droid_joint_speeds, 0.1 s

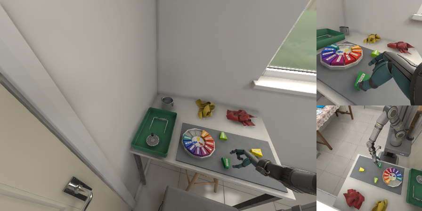R joints 67 26 22 125 60 49 -87, 381 -111 78, -3 59 -80, 100 5 0, 39, tips 13 4 105, 12 74 106, 5 37 62. Torso joints 507. Base. Camera 18 182 704, 70 21 -69, 29 -96 0

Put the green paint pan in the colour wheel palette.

[0.01, 0.04, -0.04, -0.07, -0.05, 0.04, 0.01, 0.51, 0.000, 0.000, 0.000, 0.000, 0.000, 0.000, 0.000, 0.000, 0.000, 0.000, 0.000, 0.000, 0.00]
